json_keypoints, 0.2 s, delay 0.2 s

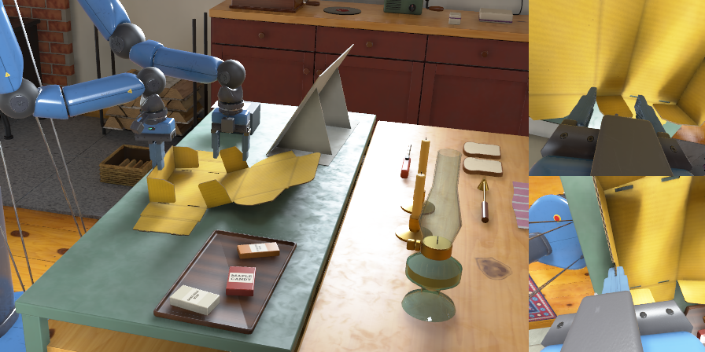R 437 -20 69, 6 0 -100, 100 0 6, 2. L 609 82 75, 1 0 -100, -100 0 -1, 71. Base. Camera 999 -1733 819, -15 91 -40, 98 17 3
{"right": {"points": [429.6, -19.4, 189.0, 425.4, -19.8, 68.6, 447.7, -19.8, 69.9]}, "left": {"points": [608.1, 82.2, 195.0, 563.6, 81.8, 74.7, 654.1, 82.0, 75.2]}, "base": [0.0, 0.0, 0.000]}

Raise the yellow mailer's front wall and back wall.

{"right": {"points": [432.3, -19.9, 180.8, 428.6, -20.0, 60.4, 448.8, -20.1, 61.5]}, "left": {"points": [618.7, 105.1, 195.1, 570.5, 105.2, 76.3, 660.9, 105.5, 74.1]}, "base": [-0.1, 0.1, 0.000]}
